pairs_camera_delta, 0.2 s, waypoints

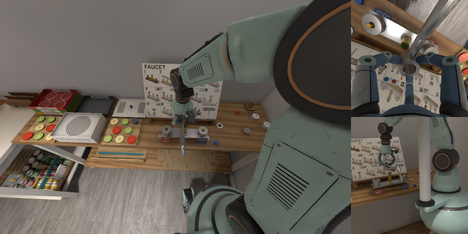R 30 10 614, 0 56 83, -99 -8 6, 33, tips 0 -26 133, 20 11 132, -21 12 132. Base. Camera 689, 0 -57 -82

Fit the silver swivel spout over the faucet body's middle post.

position x=+6 y=+4 z=-2 rotation rx=-2.0 ry=-1.2 rz=+0.8 grip=-15 thumb thumb_x=+0 thumb_y=+14 thumb_z=-9 index index_x=-18 index_y=-7 index_z=-11 middle middle_x=+16 middle_y=-10 middle_z=-9 | base forward=+0 left=+0 turn_left=+0.0
